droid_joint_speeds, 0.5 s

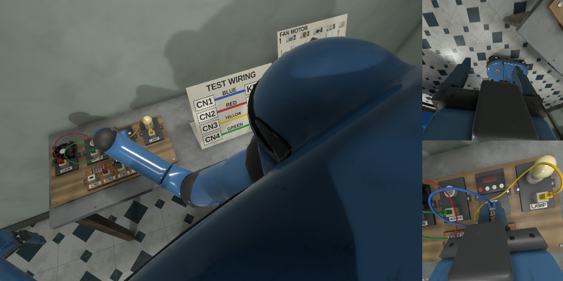R joints -14 20 84 -22 -78 39, 656 -153 82, 51 -25 -82, -43 -90 0, 15. L joints 9 19 95 0 -114 -9, 531 287 90, 0 0 -100, 0 -100 0, 94. Torso joints 686. Base. Head -49 58. Camera 76 -52 798, 35 -40 -84, -75 -66 0

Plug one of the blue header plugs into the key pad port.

[0.01, 0.00, -0.05, 0.02, 0.03, 0.01, 1.00, 0.00, 0.00, 0.00, 0.00, 0.00, 0.00, 0.00, 0.000, 0.000, 0.000, 0.000, 0.00, 0.00]
